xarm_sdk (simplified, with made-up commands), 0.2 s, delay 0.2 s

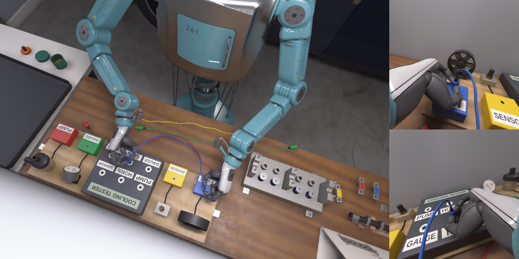R 561 -115 57, 45 64 -62, 84 -54 6, 3, tips 20 33 106, 19 59 108, 6 45 62. L 559 169 56, 45 -61 -65, -83 -55 -7, 4, tips 19 -34 106, 18 -59 108, 6 -45 63. Base. Camera 716 159 927, -38 -11 -92, -35 94 4
right.set_servo_cartesian([561.1, -115.0, 56.8, 174.4, -51.6, 62.0])
right.set_gripper_position(29)
right.move_thumb(19.7, 33.5, 105.7)
right.move_index(18.7, 58.7, 108.0)
right.move_middle(6.2, 44.8, 62.4)
left.set_servo_cartesian([558.8, 169.2, 56.0, -174.0, -49.4, -61.4])
left.set_gripper_position(31)
left.move_thumb(19.0, -33.6, 106.0)
left.move_index(18.2, -59.0, 107.9)
left.move_middle(6.2, -45.3, 63.1)
base.move(0.0, 0.0, 0.0)

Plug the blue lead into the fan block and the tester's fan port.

right.set_servo_cartesian([561.0, -115.2, 58.4, 177.7, -51.5, 59.4])
right.set_gripper_position(0)
right.move_thumb(19.2, 49.4, 97.3)
right.move_index(21.6, 42.5, 98.3)
right.move_middle(6.2, 44.8, 63.2)
left.set_servo_cartesian([558.7, 170.0, 57.9, -177.2, -49.2, -58.9])
left.set_gripper_position(0)
left.move_thumb(19.2, -51.4, 96.2)
left.move_index(22.2, -40.9, 96.0)
left.move_middle(6.3, -45.4, 63.1)
base.move(-0.1, -0.1, 0.0)
